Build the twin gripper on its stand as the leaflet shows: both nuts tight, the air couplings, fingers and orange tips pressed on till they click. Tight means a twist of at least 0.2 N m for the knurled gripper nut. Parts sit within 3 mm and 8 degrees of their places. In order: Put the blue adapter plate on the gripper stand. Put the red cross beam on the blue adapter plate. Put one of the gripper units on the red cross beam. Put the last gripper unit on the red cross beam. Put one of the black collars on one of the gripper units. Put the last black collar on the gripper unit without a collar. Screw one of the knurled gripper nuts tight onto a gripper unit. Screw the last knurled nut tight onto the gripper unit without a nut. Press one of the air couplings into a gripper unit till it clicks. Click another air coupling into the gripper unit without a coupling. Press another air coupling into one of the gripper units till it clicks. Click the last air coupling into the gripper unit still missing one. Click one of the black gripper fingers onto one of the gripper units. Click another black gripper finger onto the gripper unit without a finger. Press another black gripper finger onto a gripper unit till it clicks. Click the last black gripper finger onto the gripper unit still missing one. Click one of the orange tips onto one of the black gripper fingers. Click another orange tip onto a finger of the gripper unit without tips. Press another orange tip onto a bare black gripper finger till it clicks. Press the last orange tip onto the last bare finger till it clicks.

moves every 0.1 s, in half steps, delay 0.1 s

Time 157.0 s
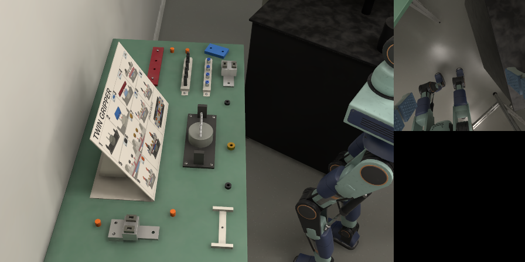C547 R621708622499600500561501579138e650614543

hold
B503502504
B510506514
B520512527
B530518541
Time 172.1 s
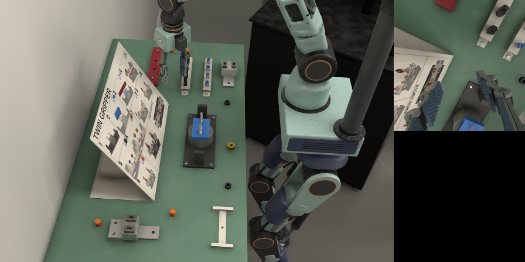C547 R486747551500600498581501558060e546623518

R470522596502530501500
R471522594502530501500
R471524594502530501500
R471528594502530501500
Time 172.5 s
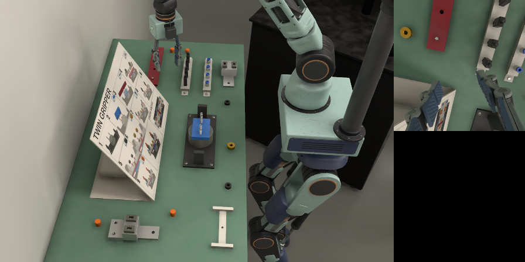C547 R478753575500600498594500535060e532634530

R472532593501528503500
R471534590501530503500
R472538586502532501500
R475544574502530501500
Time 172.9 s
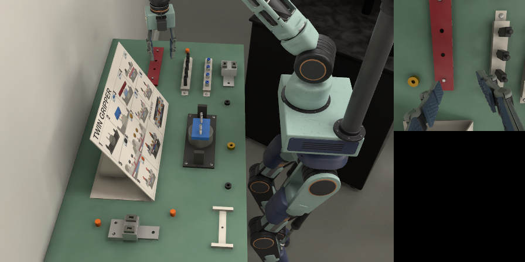C547 R472760595500600498599500512060e522648541

R480546559502528501500
R489540534502522501500
R495530515501514503500
R498514505501506503500
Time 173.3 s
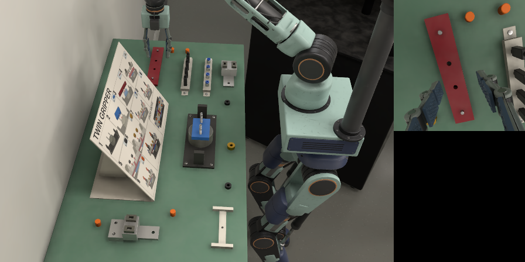C547 R468769606500600498600499493060e518658548

hold
hold
hold
hold
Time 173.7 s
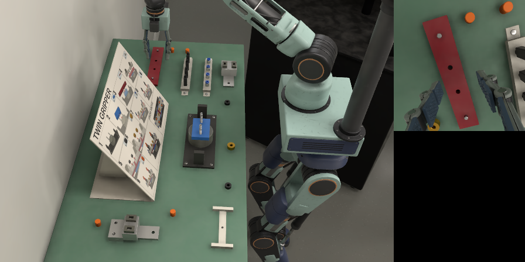C547 R468770606499600498600500492060e518658548

hold
R499500497
hold
R498498499
hold
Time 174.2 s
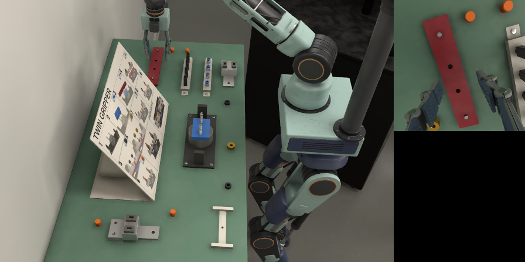C547 R468770606499600498600500492060e518658548

hold
R490520498
R480538495500498500500
R484544497
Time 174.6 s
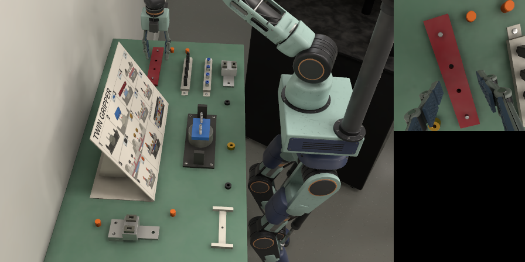C547 R467773606499600498600500492060e516662548

R494536499
R502520501
R502506501
hold
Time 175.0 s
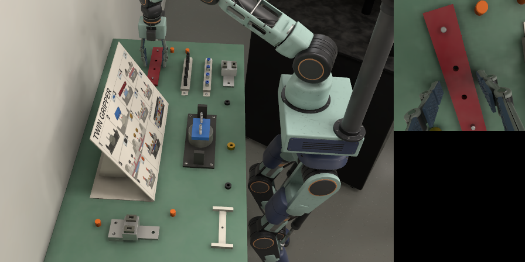C547 R465779605500600498600500493060e515665549

R500500500500500500473
hold
hold
hold
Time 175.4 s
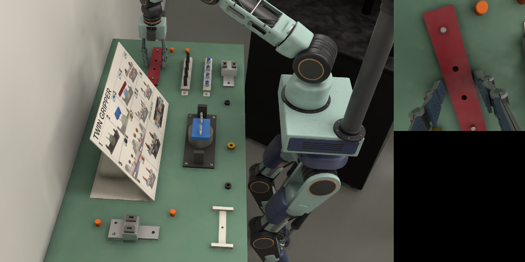C547 R465779605500600498600500493043e515665549

hold
hold
hold
hold
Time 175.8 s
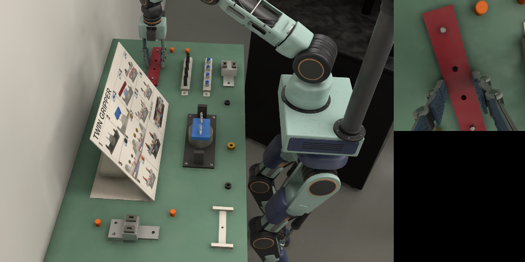C547 R465779605500600498600500493043e515665549

R501476498
R505448494
R515424481500498500500
R526414466
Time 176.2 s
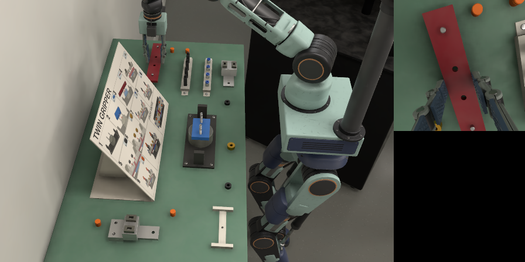C547 R467769604499600498600501493043e518657546

R537420451
R546430437499498497500
R543442427
R542450420499498497500
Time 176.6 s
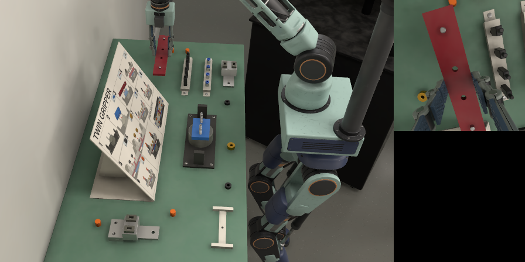C547 R476754591499600499600501495043e527640535

R538456414
R534460410e544450441
R527466405
R522472402
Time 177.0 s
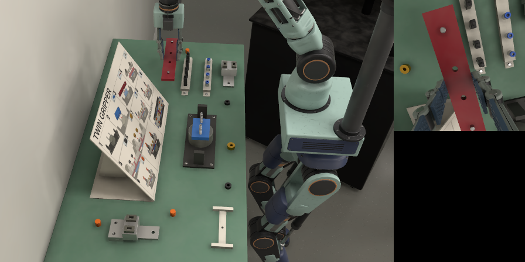C547 R483746571499600499600501495043e538628522

R517476403498502499500
R515478399
R513482398498502499500
R513486398499504497500
